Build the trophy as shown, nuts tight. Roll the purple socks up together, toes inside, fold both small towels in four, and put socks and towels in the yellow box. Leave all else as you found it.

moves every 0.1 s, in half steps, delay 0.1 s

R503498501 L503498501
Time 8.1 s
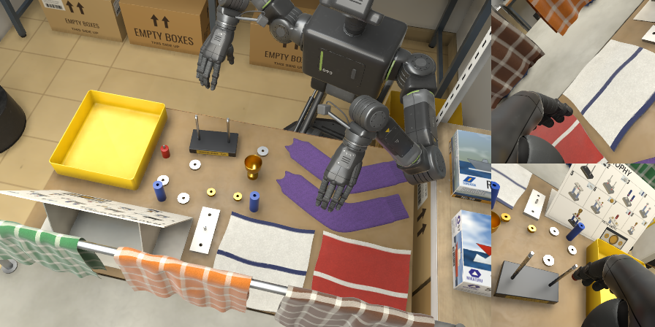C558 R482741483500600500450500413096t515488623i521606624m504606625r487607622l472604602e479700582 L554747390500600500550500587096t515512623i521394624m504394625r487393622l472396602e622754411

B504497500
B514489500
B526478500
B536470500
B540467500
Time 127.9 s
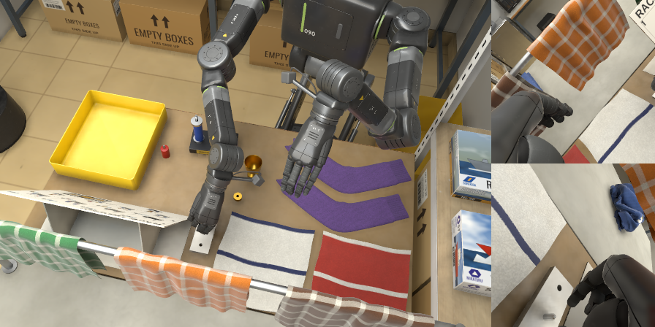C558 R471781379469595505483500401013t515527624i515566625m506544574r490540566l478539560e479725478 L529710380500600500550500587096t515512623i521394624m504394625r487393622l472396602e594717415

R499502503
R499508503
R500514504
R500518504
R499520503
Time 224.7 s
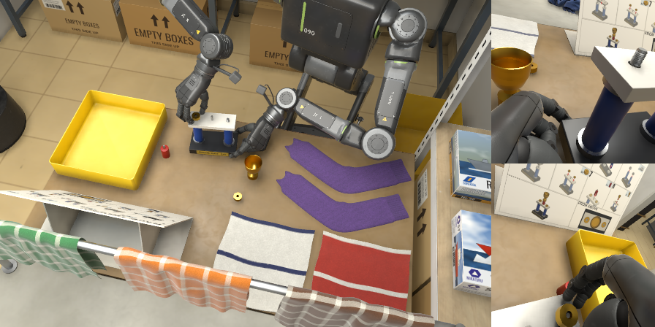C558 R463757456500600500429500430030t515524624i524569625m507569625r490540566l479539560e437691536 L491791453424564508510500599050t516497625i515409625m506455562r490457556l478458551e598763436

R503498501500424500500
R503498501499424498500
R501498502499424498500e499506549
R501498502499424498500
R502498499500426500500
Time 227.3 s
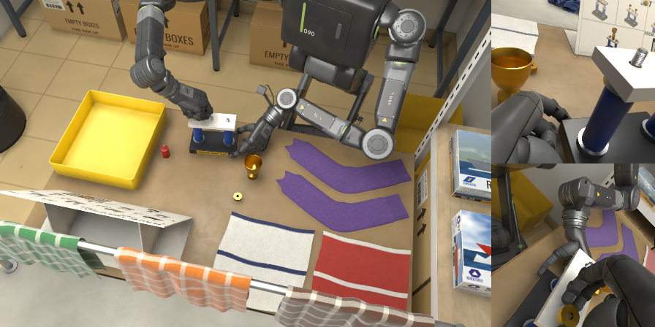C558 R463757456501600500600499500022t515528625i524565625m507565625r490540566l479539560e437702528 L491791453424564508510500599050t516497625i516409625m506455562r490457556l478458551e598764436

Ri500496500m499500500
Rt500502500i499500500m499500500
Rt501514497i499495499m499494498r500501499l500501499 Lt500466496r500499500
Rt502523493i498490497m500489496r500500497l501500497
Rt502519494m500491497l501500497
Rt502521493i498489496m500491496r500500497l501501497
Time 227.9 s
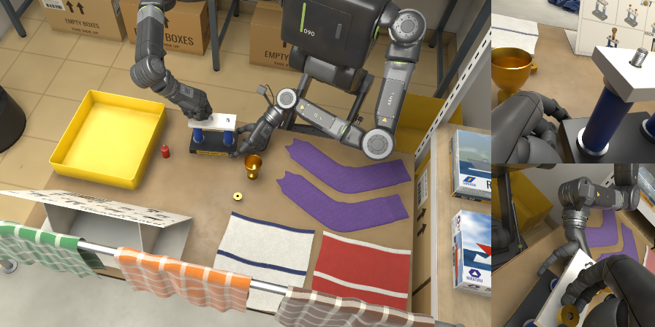C558 R463757456501600500600499500018t515529624i524562626m506562625r490540564l479539558e437702528 L491791453424564508510500599050t516497625i515409625m506455562r490457556l478458551e598764436

Rr500500497l501500497
Rl500500498
Rr500500497l500500498
hold
Rt503521493r499501497l500501498
R503496501499508503500
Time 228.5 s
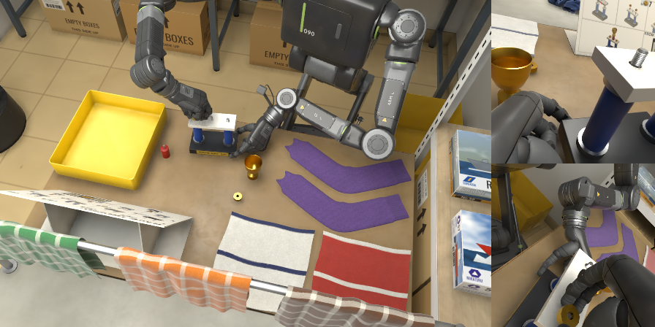C558 R463757456501600500600499500017t515530624i524562625m506562625r491540559l479540554e437702528 L491791453424564508510500599050t516497625i515409625m506455562r490457556l478458551e598764436

R503496501499516503500
R503498501500526500500r500501499l500501499
R501498502500534500500e493494532
R503498501500540500500
R503496501500540500500r500501499l500501499
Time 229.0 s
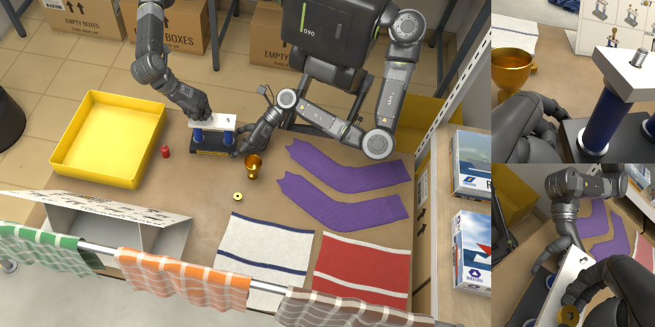C558 R463757456500600500599500484017t515530624i524562625m506562625r490541557l478541552e436701532 L491791453424564508510500599050t516497625i515409625m506455562r490457556l478458551e598763436

R503498501500540500500t504524491i498488495m499489495
R503498501498538501500t503521493i498490496m499491496r500501499
R503496501498540501500r500501499
R503496501500540500500e497490534
R503496501500540500500i498489496
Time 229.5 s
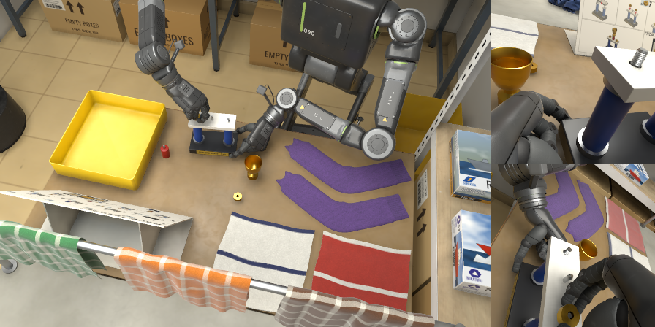C558 R463757456500600500588500452017t515530624i524562625m505562624r490542556l478542551e435701541 L491791453424564508510500599050t516497625i515409625m506455562r490457556l478458551e598763436

R503496501500538500500
R503496501498538501500
R501496502500538500500
R503496501500540500500
R502496499500540500500
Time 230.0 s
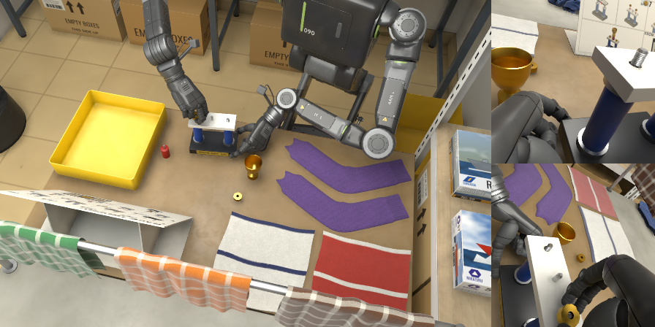C558 R463757456500600500567500425017t515530624i523563625m505562625r490543555l478542551e435699548 L491791453424564508510500599050t516497625i516409625m506455562r490457556l478458551e598763436

R503496501498540501500t502522492i499488496m500490496e502486520
R501496502498540501500
R501498502500540500500
R502498499500538500500
R503498501501540502500
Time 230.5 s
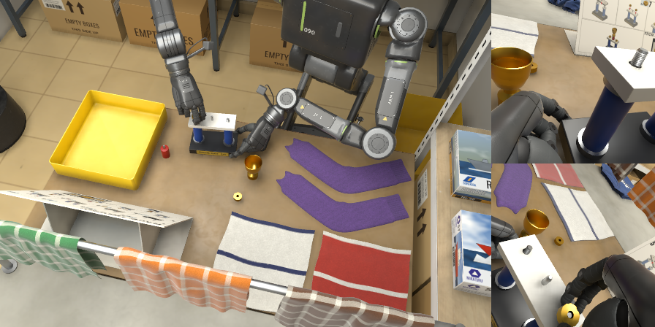C558 R463757456500600500537500407016t515531624i525562625m505562625r490543555l478542551e435697553 L491791453424564508510500599050t516497625i515409625m506455562r490457556l478458551e598763436

R503498501501540502500
R501498502500540500500t502523492i497487496e503488501
R501498502500540500500t502523491m500489495
R503498501500540500500t502524491i497486495
R502498499502540499500t502525490i497485494m500488494
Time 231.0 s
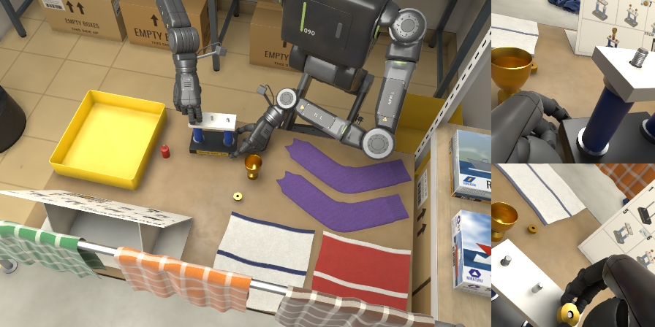C558 R463757456500600500504500400016t515531624i524563625m505562625r490543555l478542551e435694553 L491791453424564508510500599050t516497625i516409625m506455562r490457556l478458551e598763436

R500498500502538499500t503527489i497484494m500487494
R501498502500538500500
R501496502499540503500t503528488
R500496500501540502500i497484494e502488473
R500496500500540500500
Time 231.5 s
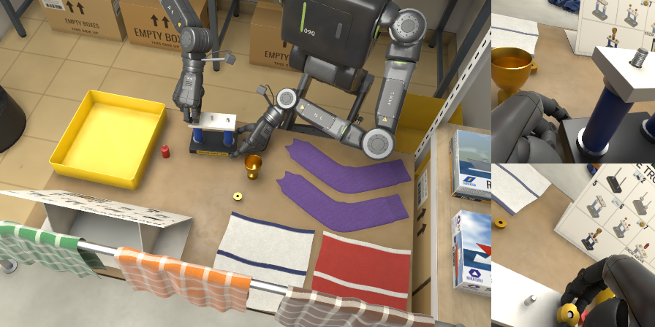C558 R463757456500600500471500404016t516531624i524562625m505561624r490543555l478542551e435694550 L491791453424564508510500599050t516497625i516409625m506455562r490457556l478458551e598763436

R502496499500540500500
R503496501500540500500
R500496500501540502500t500528489
R500496500501540502500
R500496500500540500500e509488460
